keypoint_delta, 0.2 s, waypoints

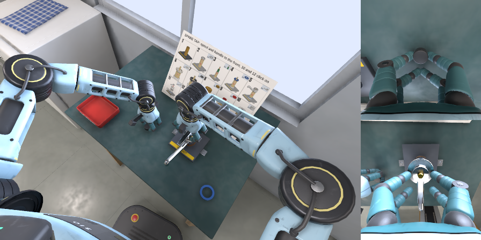R 63 614 300, 6 100 7, 79 0 -61, 35, tips 19 -26 131, 19 26 131, -19 26 131, -19 -26 131. L -95 740 393, 0 100 -1, -73 1 68, 20, tips 19 17 130, 19 -18 131, -19 -5 126, -19 5 126. Base. Camera 757, 4 87 49, 100 -5 0

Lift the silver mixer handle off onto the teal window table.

R500503500497499502504499497t500500499i500500500m500500500r500500500 L500502500511499490489499510t500481492i500533483m500518489r500482489 B500500500
